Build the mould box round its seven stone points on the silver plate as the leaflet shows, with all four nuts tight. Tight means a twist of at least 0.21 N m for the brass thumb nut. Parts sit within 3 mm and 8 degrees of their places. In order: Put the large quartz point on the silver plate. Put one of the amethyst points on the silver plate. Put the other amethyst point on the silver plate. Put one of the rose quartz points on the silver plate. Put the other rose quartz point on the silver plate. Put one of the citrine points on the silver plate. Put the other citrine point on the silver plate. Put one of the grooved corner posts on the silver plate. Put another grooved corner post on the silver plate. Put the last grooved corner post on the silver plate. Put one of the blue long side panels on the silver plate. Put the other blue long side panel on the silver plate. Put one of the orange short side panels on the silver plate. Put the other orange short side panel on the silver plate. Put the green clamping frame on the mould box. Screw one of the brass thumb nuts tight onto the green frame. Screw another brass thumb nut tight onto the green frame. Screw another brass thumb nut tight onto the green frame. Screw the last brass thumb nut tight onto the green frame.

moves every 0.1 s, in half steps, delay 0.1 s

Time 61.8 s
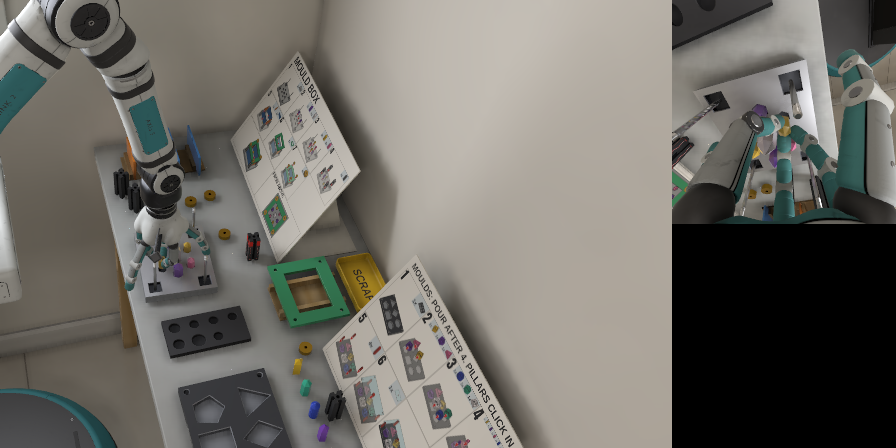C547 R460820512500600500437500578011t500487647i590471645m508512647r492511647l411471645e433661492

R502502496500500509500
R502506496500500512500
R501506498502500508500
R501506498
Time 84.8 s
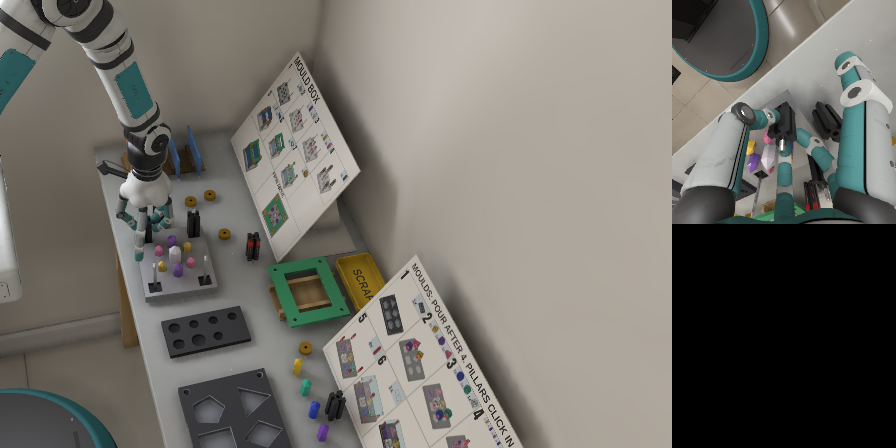C547 R448817532497600498595503532029t500476646i590471645m512519645r488518646l410471645e423661502

Rt500495500i516495490m505505501r495505500l482494488
R499496497i515496490m502502501l485495489
R499478497i511497492l489497492
R500458500500504500500i507498494l493498494
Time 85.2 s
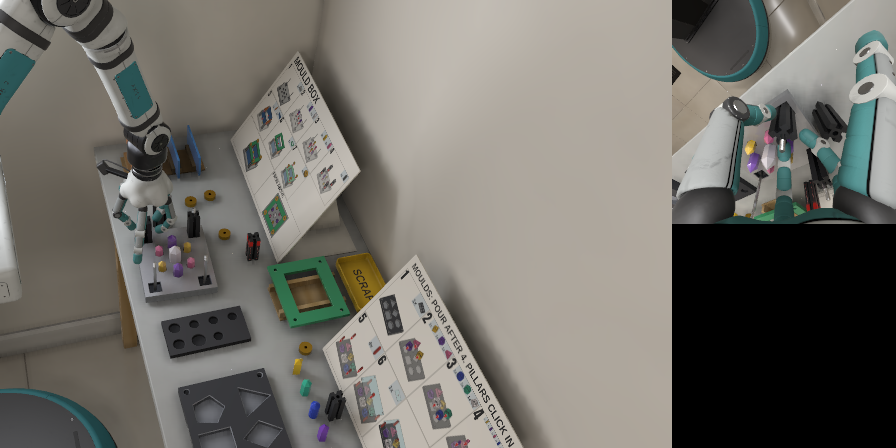C547 R448816532497600498595503532042t500471646i607465634m517523646r483523646l393465634e423660502

R504446514501526498500i504499496
R508448527499552497500t500500501
R512466536499570497500i502499498l498499499
R514486542501578498500
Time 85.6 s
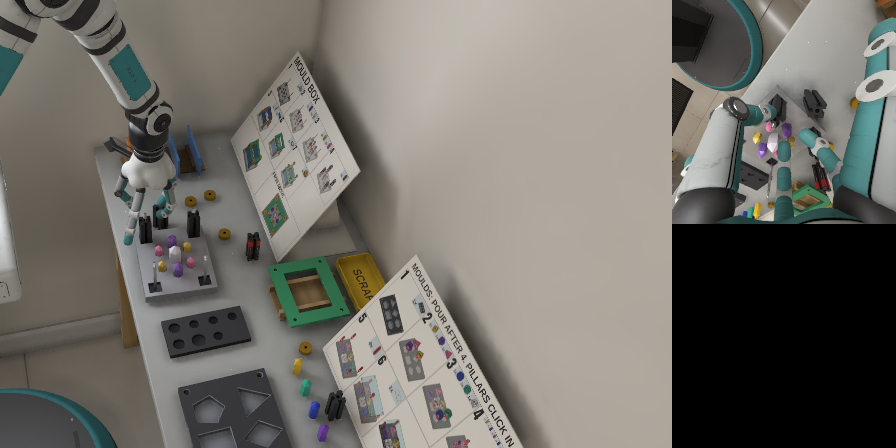C547 R449806536498600498600502506042t500471646i612464629m516523647r483523646l388464630e418655498

R514502542501576498500
R512512536502568496500
R509516525502554496500
R505514516501538498500
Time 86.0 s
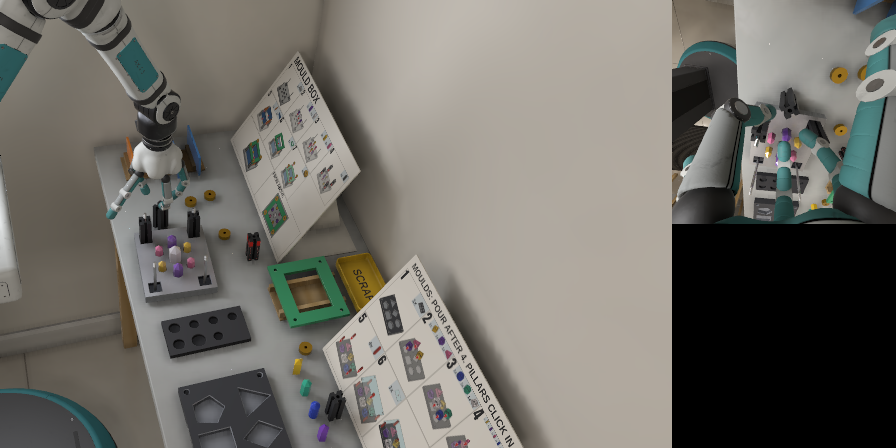C547 R453807546500600499587500450041t500471647i613463629m516523647r483523646l387463629e419659503

R501506507500518500500
R500500500
R499498497503500499500
hold
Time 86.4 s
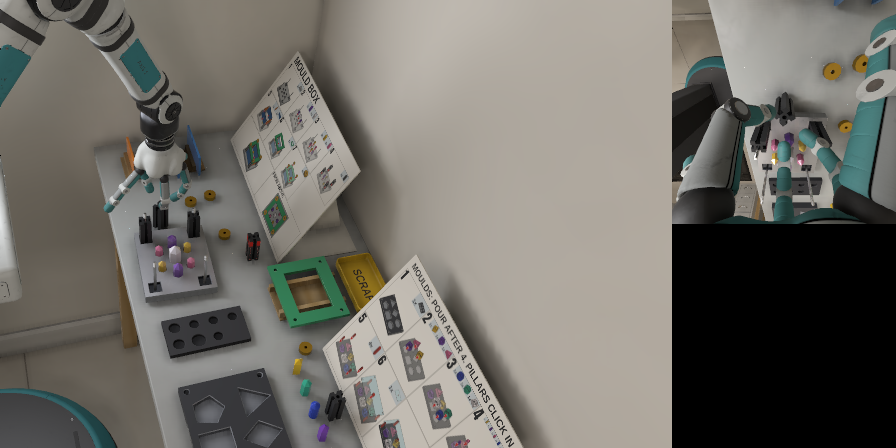C547 R453809547500600499582500443041t500471647i613463629m516523647r483523646l387463629e420660504

hold
R499510497500494500500
R499524497500490500500
R499534497
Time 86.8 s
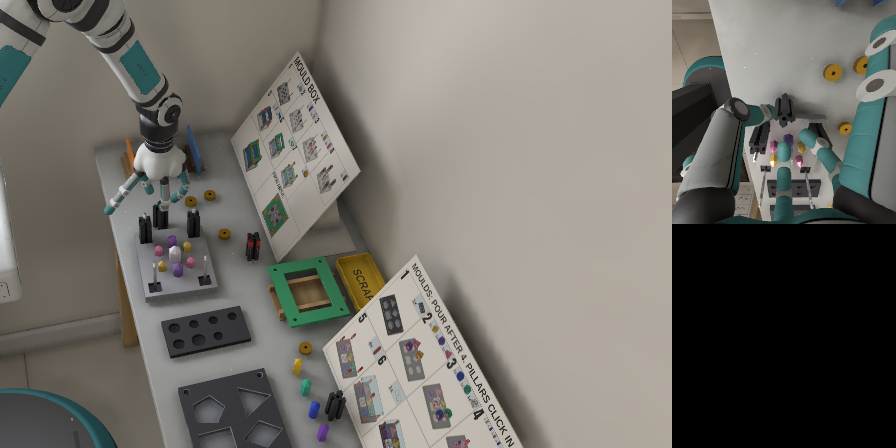C547 R453810547500600500584500445041t500471647i613463629m516523647r483523646l387463629e420660504

R499536497500498500500
R499534497
R499528497
R498514499
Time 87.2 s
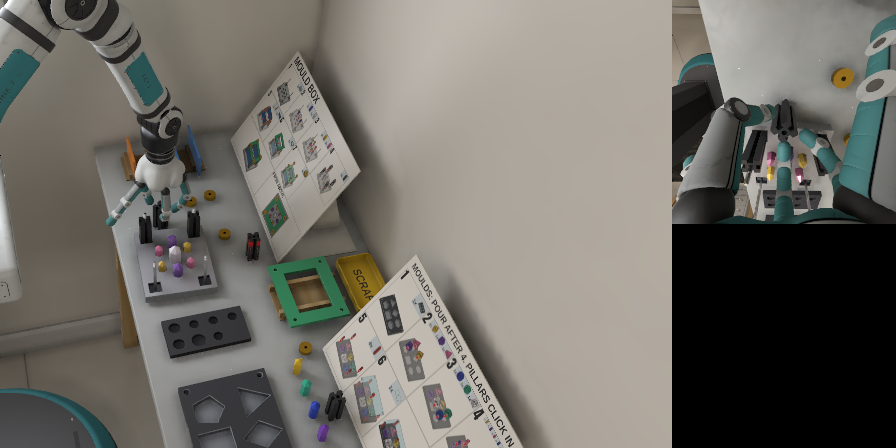C547 R453818547500600500585500447041t500471647i613463629m516523647r483523646l387463629e423665508

hold
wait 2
R499498497t500503500m499498500r500499501
Rt500506500m497496500r502497501
Rm497496500
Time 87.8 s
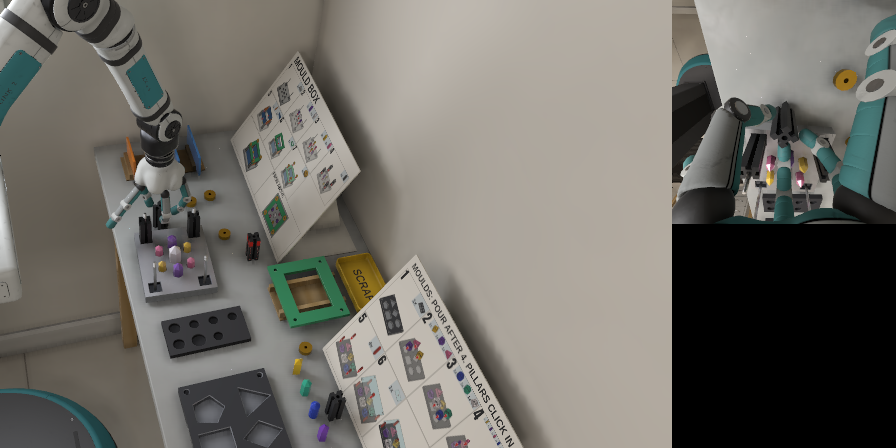C547 R453820547500600500585500447041t500472647i613463629m516523647r483523646l387463629e424667509

Rt500506500m497496500r503495500
Rt500506500m497495500r504495500
Rt500506500r504495500
Rt500506500m497495500r504495500
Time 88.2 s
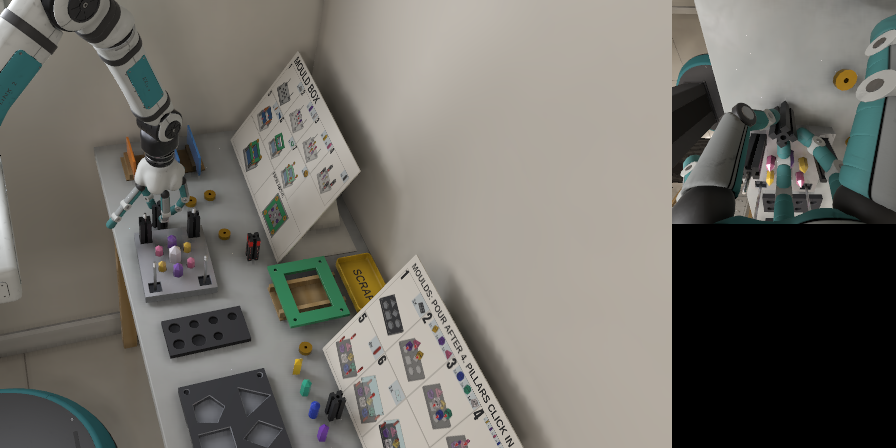C547 R453820547500600500585500447029t500479647i613463629m513519647r486519647l387463629e424667509

Rt500502499m499498499r501498499
Rt500508495i498501502m496494496r504494496l502501502
Rt500514492i495502505m493490493r507490493l506502505
Rt500518489i494502505m491487491r509487491
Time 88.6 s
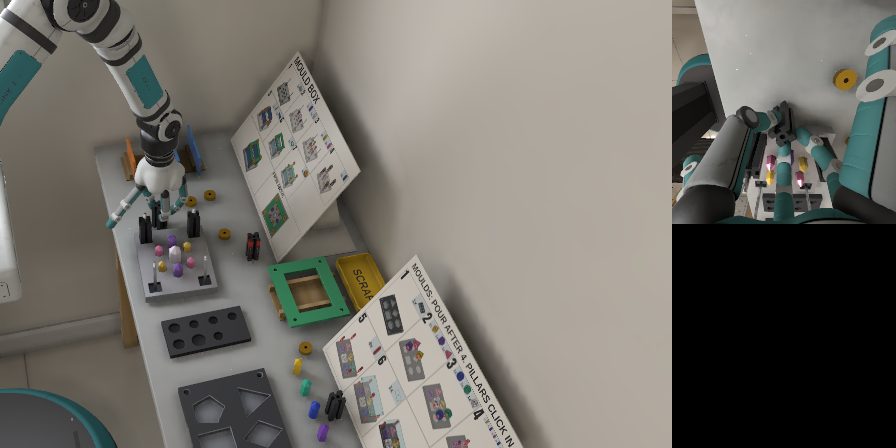C547 R453819547500600500585500447025t500481647i613463629m512517647r488517647l387463629e424667509

Rt500517490i494502505m492487492r508488492l506502505
Ri494502505r507488493l506502505
Rt500516491i494502505l506502505
R499494497i494502504m493487493l506502504
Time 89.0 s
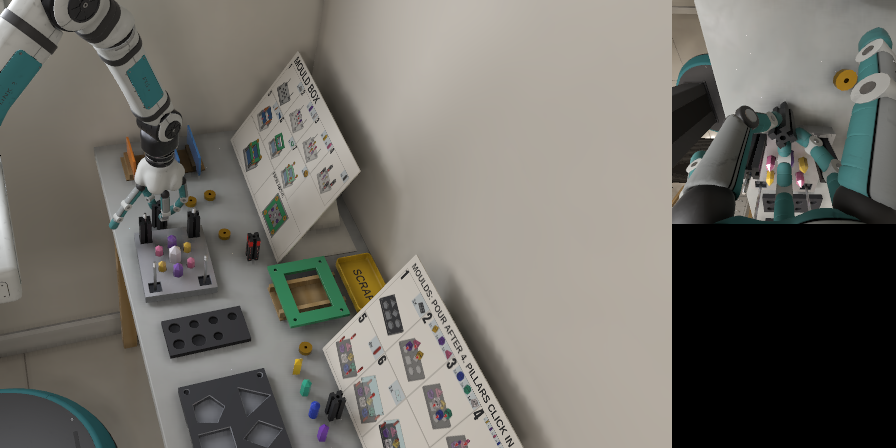C547 R453820547500600500585500447022t500482646i606466635m511517646r489516646l394466635e424667509

R499476497i494502504l506502504
R500454496i493502504l506502504
R499432490500504500500i493502504m494486493l507502504
R500418479500508500500i493502504l507502504
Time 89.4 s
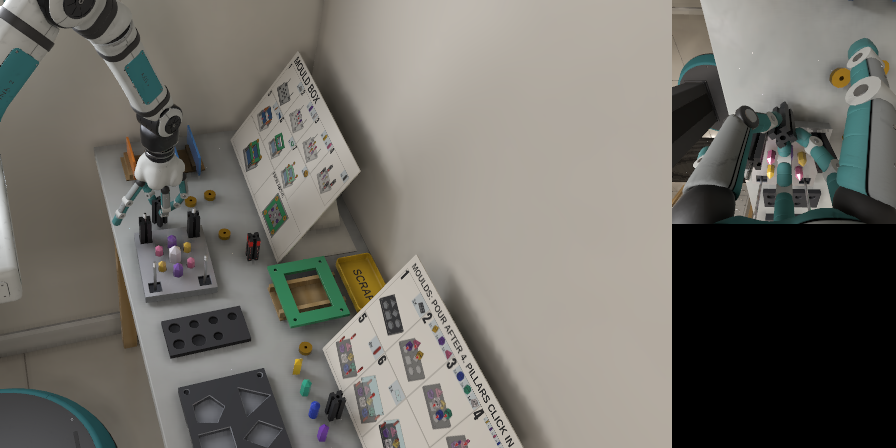C547 R453813547500600500585500447022t500482646i598468641m511517646r489516646l402468641e421661504

R505418457500516500500i494502503
R506428435500526500500i495502503l505502502
R507440421500534500500
R508450415499536502500
